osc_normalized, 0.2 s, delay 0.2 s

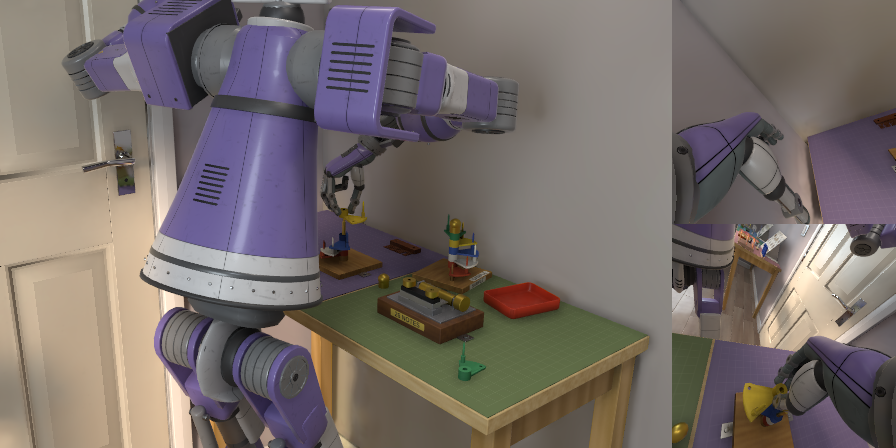R 372 97 946, 0 -1 -100, -62 78 0, 13, tips 14 31 125, 24 59 126, 6 60 125, -10 41 61. L 423 399 1177, 0 0 -100, -100 0 0, 96, tips 15 12 123, 21 -106 124, 4 -106 125, -13 -107 122. Base. Camera -917 -731 1420, 79 52 -32, 55 -83 1

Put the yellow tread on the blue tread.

[0.040, 0.022, -0.001, -0.003, -0.009, -0.074, 1.00, 0.000, 0.000, 0.000, 0.000, 0.000, 0.000, 0.000, 0.000, 0.000, 0.000, 0.000, 0.000, 0.000, 0.000, 0.000, 0.000, 0.000, 0.000, -1.00, 0.000, 0.000, 0.000, 0.000, 0.000, 0.000, 0.000, 0.000, 0.000, 0.000, 0.000, 0.000, 0.000, 0.000, 0.000]
